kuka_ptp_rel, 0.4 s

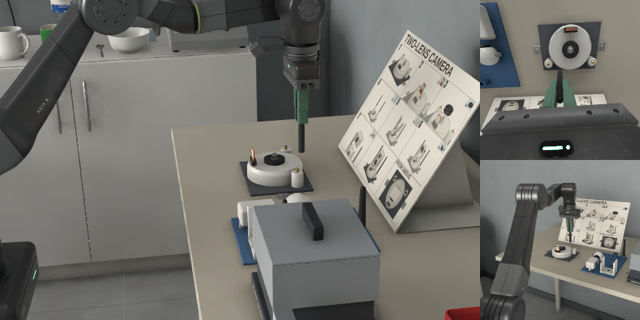R joints -19 53 35 0 92 -166, 722 157 143, 0 0 -100, -9 100 0, 10. Torso joints 322. Camera 493 -1344 698, 6 92 -39, 100 -8 -3

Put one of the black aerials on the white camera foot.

PTP_REL {A1 -6.26, A2 1.45, A3 -0.89, A4 0.03, A5 -0.37, A6 -0.42}
GRIP(0.5)
